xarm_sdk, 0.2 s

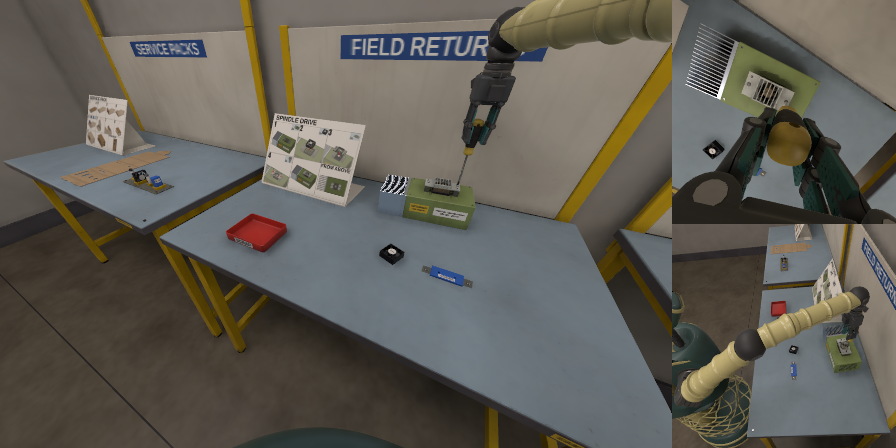R 917 -149 282, 0 1 -100, 8 -100 -1, 31. Base. Camera 134 26 476, 77 24 -59, 30 -95 0
arm.set_servo_cartesian([916.5, -148.7, 282.4, -179.7, 0.1, 4.4])
arm.set_gripper_position(233)
base.move(0.0, 0.0, 0.0)

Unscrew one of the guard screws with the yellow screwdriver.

arm.set_servo_cartesian([917.4, -151.4, 278.9, -179.6, 0.1, 22.5])
arm.set_gripper_position(131)
base.move(-0.1, 0.0, 0.0)
